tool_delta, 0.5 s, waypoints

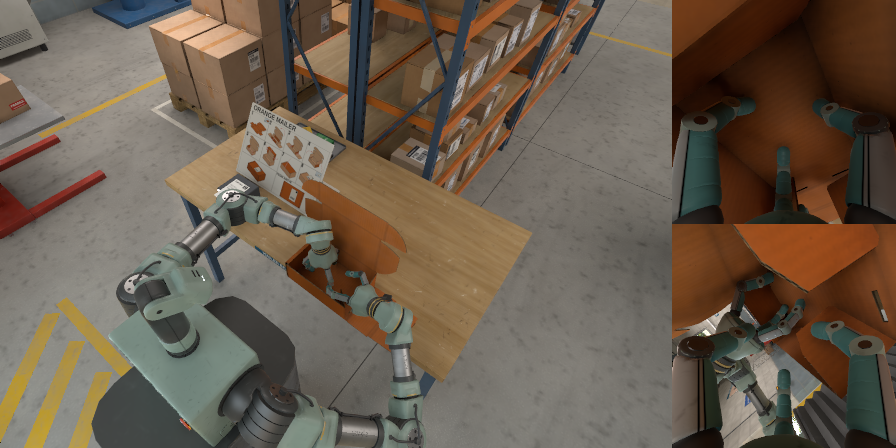R 31 1061 637, -59 44 68, -51 45 -73, 73, tips 0 -45 147, 39 20 147, -39 22 146. L -23 1132 743, 7 99 8, 64 -11 76, 75, tips 0 45 147, 40 -21 146, -40 -24 146. Base. Camera 1952, 1 76 64, 100 -1 0

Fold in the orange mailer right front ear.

R485515513489494494502t500500499i501504499m500500500 L500498506500501499501t500500500i497494501m499502501 B500500500
